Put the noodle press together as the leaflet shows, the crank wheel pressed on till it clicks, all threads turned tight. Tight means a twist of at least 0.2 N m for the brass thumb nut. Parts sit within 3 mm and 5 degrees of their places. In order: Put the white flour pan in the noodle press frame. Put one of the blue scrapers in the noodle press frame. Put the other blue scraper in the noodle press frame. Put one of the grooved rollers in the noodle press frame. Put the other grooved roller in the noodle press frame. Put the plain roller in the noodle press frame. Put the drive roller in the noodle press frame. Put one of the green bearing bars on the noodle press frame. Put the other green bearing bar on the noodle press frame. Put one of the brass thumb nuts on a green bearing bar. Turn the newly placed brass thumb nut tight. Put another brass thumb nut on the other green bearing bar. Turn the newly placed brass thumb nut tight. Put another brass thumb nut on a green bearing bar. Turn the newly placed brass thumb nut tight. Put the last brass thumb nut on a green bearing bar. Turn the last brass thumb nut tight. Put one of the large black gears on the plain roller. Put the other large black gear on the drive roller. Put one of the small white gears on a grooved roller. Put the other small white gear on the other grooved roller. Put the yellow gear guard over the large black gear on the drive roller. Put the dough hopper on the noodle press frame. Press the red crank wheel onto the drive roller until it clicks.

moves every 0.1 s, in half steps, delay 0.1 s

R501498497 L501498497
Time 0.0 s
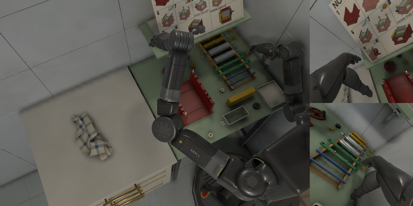C566 R624809447500600500445500584096t515488623i521606624m504606625r487607622l472604602e661813376 L504738413500600500555500416096t515512623i521394624m504394625r487393622l472396602e504736331

B498503500
B494510500
B488521500
B482532499
B477541499
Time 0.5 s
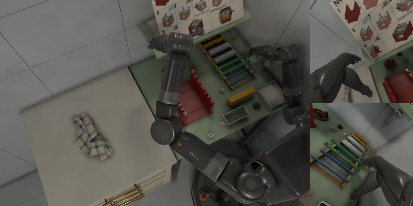C566 R622810442500600499445500584096t515488623i521606624m504606625r487607622l472604602e659813372 L502738408500600499555499416096t515512623i521394624m504394625r487393622l472396602e502736326

B472548499
B469553500
B467557499
B467558499
B467556499
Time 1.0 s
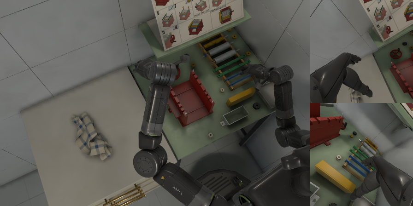C566 R606809410500600500446500584096t515488623i521606624m504606625r487607622l472604602e643813340 L486738376500600500554500416096t515512623i521394624m504394625r487393622l472396602e486736294

B468555499
B472549499
B476543500
B480534500
B485525500
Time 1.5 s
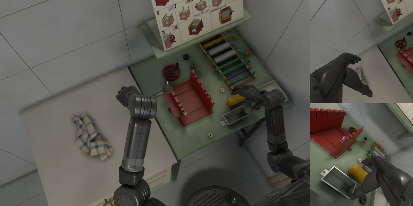C566 R594808386500600500446500584096t515488623i521606624m504606625r487607622l472604602e631813318 L473738352500600500554500416096t515512623i521394624m504394625r487393622l472396602e475736273

B492515499
hold
hold
hold
hold
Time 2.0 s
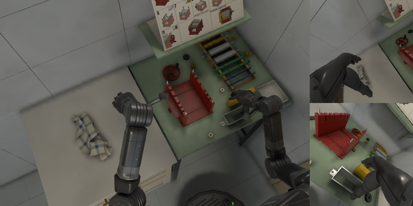C566 R592809382500600500446500584096t515488623i521606624m504606625r487607622l472604602e628813310 L471738348500600500554500416096t515512623i521394624m504394625r487393622l472396602e471736266

hold
hold
hold
hold
hold
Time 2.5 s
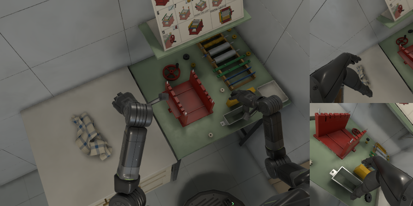C566 R591809381500600500446500584096t515488623i521606624m504606625r487607622l472604602e628813310 L471738347500600500554500416096t515512623i521394624m504394625r487393622l472396602e471736266

hold
hold
hold
Ri501500500r500495501
Rm501500500r500472499l501485506
Ri502500500m502500500r501440477l505454502
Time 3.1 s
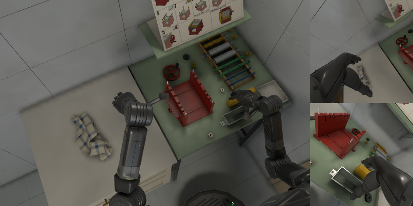C566 R591809381500600500446500584096t515488623i522605624m504606625r487603622l472604603e628813310 L471738348500600500554500416096t515512623i521394624m504394625r487393622l472396602e471736266

Rr502442452l507437477
Rr505468448l506454454
Rr502494469l504483458
Rr500500490l500500480
Rr500500498l500502495
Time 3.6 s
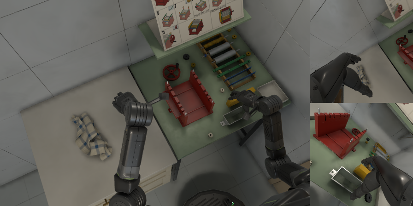C566 R591809381500600500446500584096t515488623i523606624m506606625r490540568l478538563e628813310 L471738348500600500554500416096t515512623i521394624m504394625r487393622l472396602e471736266

Rt500504501i500493501m500496500r500500498l501501498
Rt500510501i500487501m500490500
Rt500511501i501486501m500488500r500500499
Rt500512500i501489500m500488500
Rt500512500i500489500m500488500
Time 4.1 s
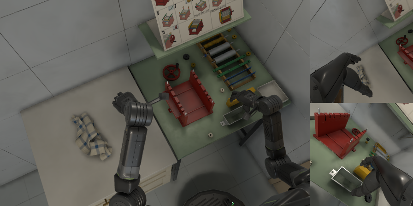C566 R591809381500600500446500584077t515500624i524590626m506594625r490540566l479539560e628813310 L471738348500600500554500416096t515512623i521394624m504394625r487393622l472396602e471736266

Rt500512500i500489500m500488500
Rt500513500i500489500m501488500
Rt500512500i500488500m501488500
Rt500510500i500488500m500488500
Rt500509500i500487500m500488500
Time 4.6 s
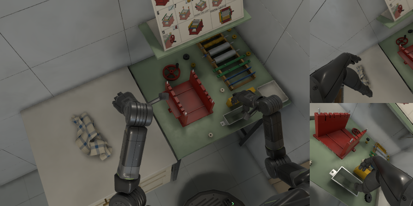C566 R591809381500600500446500584042t515517624i524573626m507576625r490540566l479539560e628813310 L471738348500600500554500416096t515512623i521394624m504394625r487393622l472396602e471736266

Rt500509500i500494500m500489500
Rt500510500i500496500m500495500
Rt500501499i500497499m500498499
Rt501515496i499490497m499491497r500500498l500500498
Rt500502500i500499500m500498500r500500501l500500499
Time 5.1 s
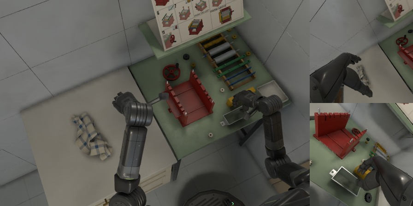C566 R591809381500600500446500584020t515528624i524562625m506564625r490540566l479539560e628813310 L471738348500600500554500416096t515512623i521394624m504394625r487393622l472396602e471736266

Rt501510498i499496499m500496499r500500499l500500499
Rt499494502i500505502m500503502r500500501l500500501
Rt499496501i500503501m500502501
R502498499500502500500
R506498500500510500500e507500501
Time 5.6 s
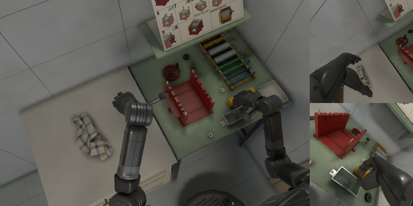C566 R592809382500600500446500584016t515531624i523562626m506562625r490540566l479539560e628813310 L471738348500600500554500416096t515512623i521394624m504394625r487393622l472396602e471736266

R510498502500516500500e513500501
R512498504500518500500e518498501
R510498504500518500500e513498501
R510498504500518500500e506500500
R518500506502526499500e497504497
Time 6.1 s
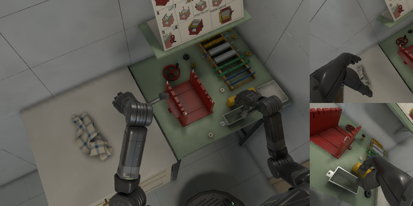C566 R594809383500600500458500591017t515531624i523562626m506562625r490540566l479539560e630813311 L471738348500600500554500416096t515512623i521394624m504394625r487393622l472396602e471736266

R532504515502542499500e492506492
R546512522500556500500e490504491
R555516527500564500500e503500497
R557518528500564500500e514498503
R559516527502564499500e508498508
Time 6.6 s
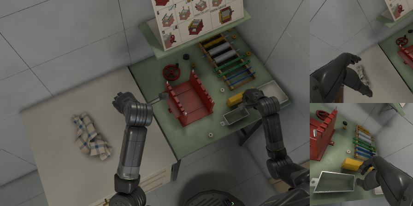C566 R603812388500600500498500600017t515531624i523562626m506562625r490540566l479539560e630813309 L471738348500600500554500416096t515512623i521394624m504394625r487393622l472396602e471736266

R557516528502564499500e490496508
R557516528502564499500e481494512
R558514530500564500500
R558516530500564500500
R558516530500564500500
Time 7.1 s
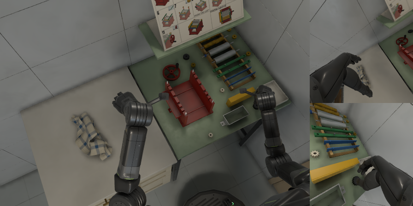C566 R618816395500600500551500586017t515531624i523562626m506562625r490540566l479539560e628812312 L471738348500600500554500416096t515512623i521394624m504394625r487393622l472396602e471736266

R557516528499564498500
R551516524499562498500
R541516520501556497500
R527514513502542499500
R515506505502524499500
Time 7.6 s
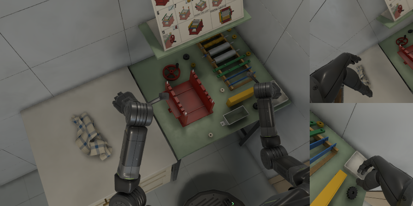C566 R630821402500600500587500550017t515531624i523562626m506562625r490540566l479539560e622808319 L471738348500600500554500416096t515512623i521394624m504394625r487393622l472396602e471736266

R504500500500508500500
hold
hold
hold
R501498497
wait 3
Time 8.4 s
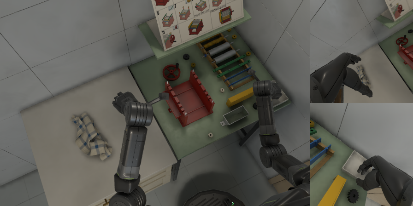C566 R631822403500600500590500544017t515531624i523562626m506562625r490540566l479539560e621807320 L471738348500600500554500416096t515512623i521394624m504394625r487393622l472396602e471736266

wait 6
R500496496
R500494496
hold
hold
hold
R499506498501500502500
R499516498
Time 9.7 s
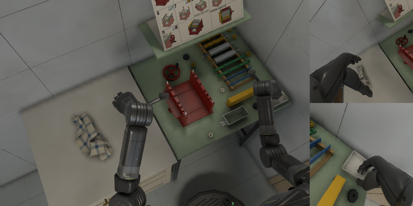C566 R631822402500600500590500544017t515531624i523562626m506562625r490540566l479539560e621807320 L471738348500600500554500416096t515512623i521394624m504394625r487393622l472396602e471736266

R499522498
R499520498
R499520498
R499518498
R499512498
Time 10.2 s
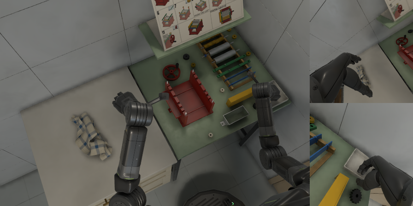C566 R631827402500600500590500544017t515531624i523562626m506562625r490540566l479539560e621808319 L471738348500600500554500416096t515512623i521394624m504394625r487393622l472396602e471736266

hold
hold
Rt500502500i500496500m500497500
Rt500504500i500494500m500495500
Rt500504500i500494500m500495500
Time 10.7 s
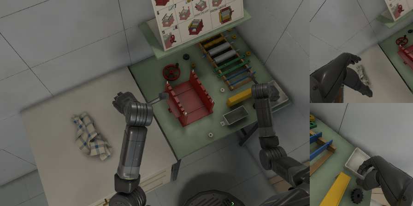C566 R631828402500600500590500544012t515532624i524559626m506560625r490540566l479539560e621808318 L471738348500600500554500416096t515512623i521394624m504394625r487393622l472396602e471736266

Rt500504501i500494500m500495500
Rt500504501i500494500m500495500
Rt500505500i500494499m500495500
R501496497t500507499i500496499m500495499
R498490496505500491500t501510497i499494498m500496498
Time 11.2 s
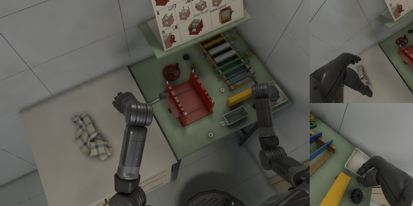C566 R631828402500600500590500544001t515537625i524552626m506553626r490540566l479539560e621808318 L471738348500600500554500416096t515512623i521394624m504394625r487393622l472396602e471736266

R496482495511500480500t504529487i496486494m499489493r500501498l500500498
R493478494514500472500t507543474i493477488m498481487r500500497e509508490
R496480495513500475500t508546469i492475486m498478485r500500497l501500497
R498486496508500484500i492473486m498477485r500500497
Rt508544470i492473485m498477484r500500497l501501498
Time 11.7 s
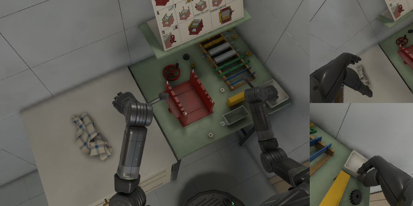C566 R631825402516598509588482543000t515541624i524552626m506553625r490540563l479539557e623810316 L471738348500600500554500416096t515512623i521394624m504394625r487393622l472396602e471737266

Rr500500497l501500498
Rr500500497l500500498
hold
Rr500501497l500500498
hold
Rt508544471l500501498
hold
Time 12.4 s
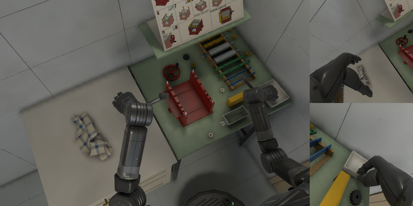C566 R631824402517598509588480543000t515541624i524551626m506553625r491541557l479540553e623810316 L471738348500600500554500416096t515512623i521394624m504394625r487393622l472396602e471736266

R497482497502498499500r499501499l500501499
R490454498504492498500
R477428497504482498500
R463418494504474498500r500502499l500501499
R439422489504464498500
R411428485504456498500
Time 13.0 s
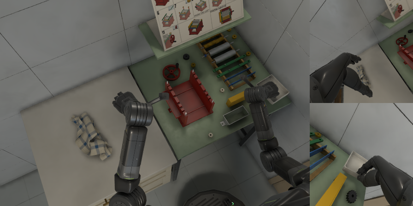C566 R626813402517598513583479552000t515541624i524551626m506553625r490542556l478541551e622809317 L471738348500600500554500416096t515512623i521394624m504394625r487393622l472396602e471736266

R386436481502446499500e477494503
R373446477502442499500e475494502
R367458473502440499500
R361466474502438499500
R360472472502438499500
